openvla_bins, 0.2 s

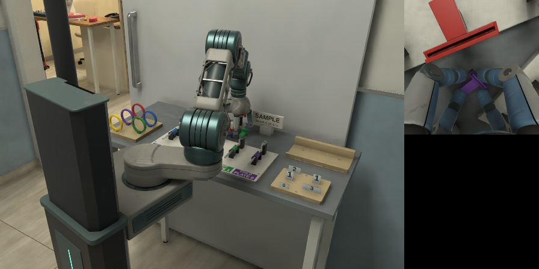R 137 -9 1483, -1 89 45, 14 -45 88, 30, tips 0 -24 158, 25 0 159, 0 25 158, -25 0 159. Base. Camera 682, 1 -89 -45

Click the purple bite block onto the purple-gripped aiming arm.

128 126 127 128 128 128 48 128 128 128 128 128 128 128 128 128 128 128 128 128 128 128
